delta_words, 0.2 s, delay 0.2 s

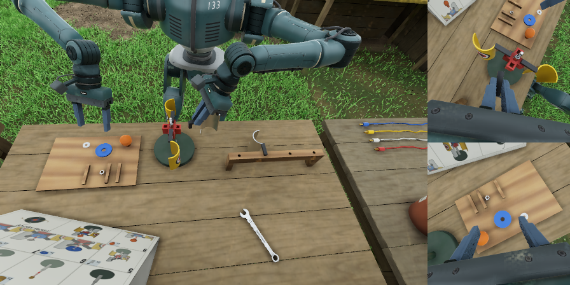R -327 529 386, -8 88 -46, -98 0 18, 74. L -4 465 381, -44 88 -17, -35 0 94, 11. Base. Camera 1462, 8 84 54, 100 -10 0

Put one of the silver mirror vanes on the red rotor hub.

R right 0 L left 31 down 8 away 9 cw 14 close 11 B500500500
